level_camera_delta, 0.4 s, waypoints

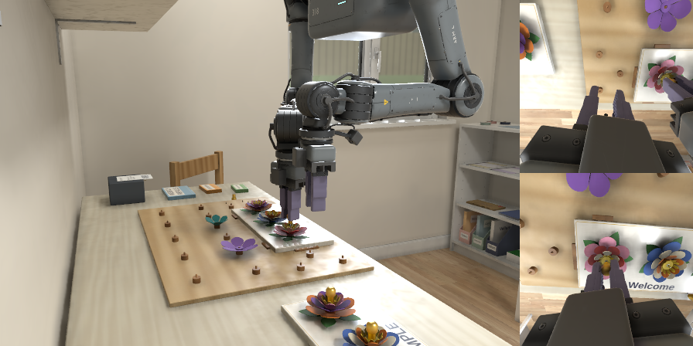R 69 303 991, 0 100 0, -58 0 81, 15. L 111 239 858, 0 100 0, -18 0 98, 26. Base. Camera 381, 0 20 98, 100 1 0

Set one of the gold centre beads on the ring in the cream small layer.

R501509500500500500485 L500500500 B500500500
